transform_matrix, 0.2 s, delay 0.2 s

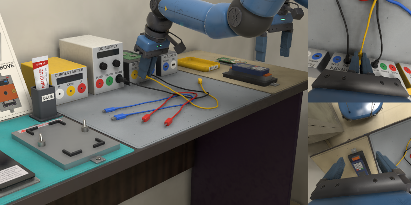R 453 -86 102, 0 0 -100, 0 100 0, 94. L 666 229 46, 35 7 -94, -18 98 0, 11. Base. Camera -398 921 400, 78 -53 -33, -56 -83 0
right matrix: -1.000 0.000 0.000 0.453 0.000 1.000 0.000 -0.086 0.000 0.000 -1.000 0.102; gripper: 0.094
left matrix: -0.921 -0.181 0.346 0.666 -0.168 0.984 0.066 0.229 -0.352 0.002 -0.936 0.046; gripper: 0.011
base: 0.000 0.000 0.000

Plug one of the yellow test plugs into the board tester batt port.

left matrix: -0.921 -0.178 0.347 0.669 -0.166 0.984 0.065 0.229 -0.353 0.002 -0.936 0.043; gripper: 0.000
